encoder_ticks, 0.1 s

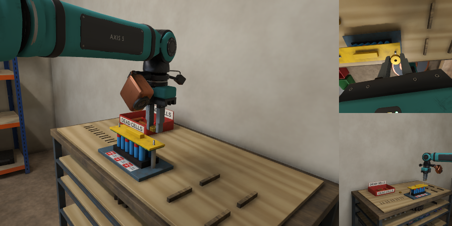R joints 19 -15 108 0 86 -169, 481 -148 154, 0 0 -100, -50 -86 0, 25. Base. Camera -169 -297 377, 95 16 -26, 18 -98 5
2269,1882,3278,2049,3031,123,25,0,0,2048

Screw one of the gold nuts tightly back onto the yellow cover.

2268,1882,3285,2049,3024,124,14,0,0,2048
